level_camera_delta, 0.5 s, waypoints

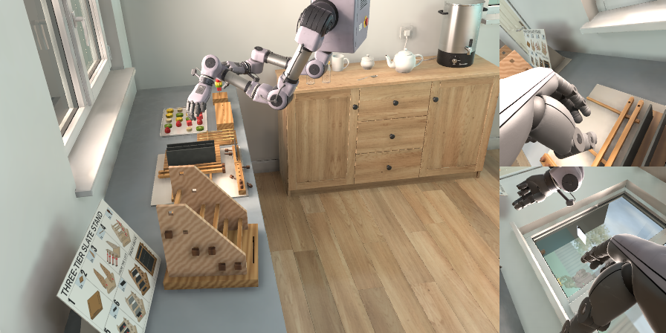R -193 798 2245, -82 51 -27, -28 -75 -59, 96, tips 15 -12 123, 26 105 124, 5 106 125, -16 106 122, -40 102 103. L -279 805 1852, -13 99 6, 44 1 90, 22, tips 15 -28 124, 22 -66 125, 5 -64 125, -11 -41 66, -27 -38 59. Base. Camera 1083, -3 50 87, 100 6 0

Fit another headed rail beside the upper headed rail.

R500500500t500500500i500500500r500500500 L547603471500461499492t500493498i500504499m500503499r500500499l500501500 B500500500
